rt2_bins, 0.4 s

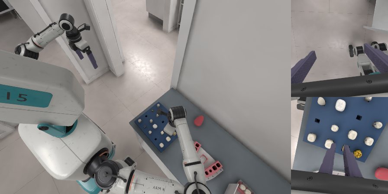R 399 -312 948, -1 0 -100, 100 2 -1, 21. L 400 330 1145, 0 0 -100, 0 -100 0, 128. Base. Camera 131 -388 1786, 37 35 -86, 62 -78 -5

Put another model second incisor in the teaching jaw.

0 155 195 128 127 128 107 213 128 128 128 128 128 128 0 128 128 128
